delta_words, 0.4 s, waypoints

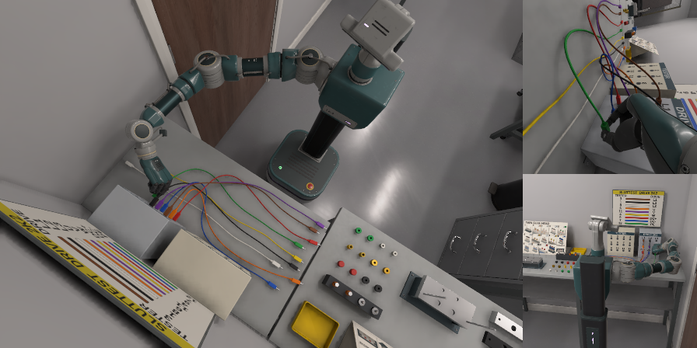R -306 936 215, -36 73 -58, 85 -1 -53, 1, tips 16 36 124, 16 58 126, 7 45 62, -10 43 56, -22 41 51. Base. Camera 1003, 6 95 29, 100 -6 0

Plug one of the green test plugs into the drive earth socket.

R left 6 up 1 near 11 ccw 1 close 1t502512496i502487495m500499501r500500500l501499501 B500500501
